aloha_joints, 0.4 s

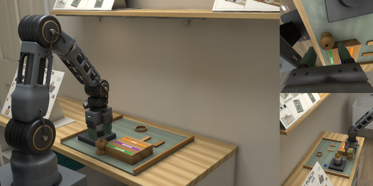R joints -4 9 132 0 39 -80, 385 23 942, 1 0 -100, 99 -10 1, 64. Torso joints 499. Camera -500 -845 1464, 77 58 -28, 59 -80 -3
[-0.070, 0.151, 2.304, -0.003, 0.678, -1.395, 0.68, 0.499]

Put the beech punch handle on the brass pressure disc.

[-0.070, 0.245, 2.321, -0.003, 0.567, -1.394, 0.68, 0.499]
